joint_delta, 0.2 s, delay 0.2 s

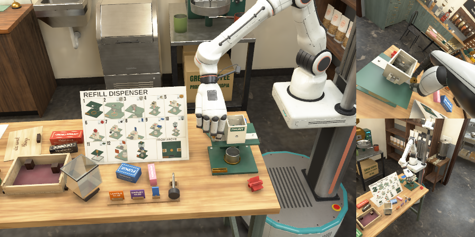R joints -23 22 98 -119 -62 104, 541 347 152, 0 0 -100, -1 100 0, 9, tips 18 44 177, 24 86 179, 9 63 99, -14 58 88, -31 58 80. Torso joints 531. Base. Camera 705 1273 940, -2 -80 -61, -100 5 -3

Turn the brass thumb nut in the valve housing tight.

R500499501499500501507t500495499i501505499m500500500r500500500l501500500 B500500500
